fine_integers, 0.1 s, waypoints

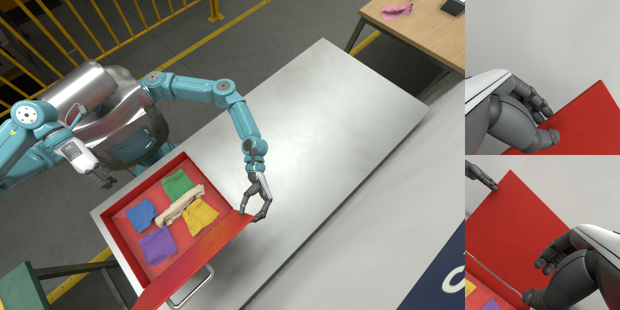R 426 -64 452, 26 0 -97, 97 3 26, 33, tips 15 23 125, 21 71 126, 4 71 125. L 756 179 365, 25 -97 2, -93 -24 27, 18, tips 15 -30 124, 21 -63 126, 4 -63 125. Base. Camera 812 112 1039, -32 21 -92, 63 77 -4
42568,-6448,45250,20530,21085,2771,3345,1496,2254,12454,2110,7087,12560,423,7112,12525,75553,17915,36531,14658,-8403,12000,1777,1490,-2989,12434,2121,-6253,12555,393,-6279,12525,0,0,0

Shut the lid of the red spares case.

42580,-6472,45165,20526,21150,2742,3360,1537,2269,12433,2106,7036,12563,375,7186,12532,75614,17196,36531,14662,-8400,11996,1681,1490,-2889,12434,2121,-6153,12555,493,-6279,12525,-3,-58,0
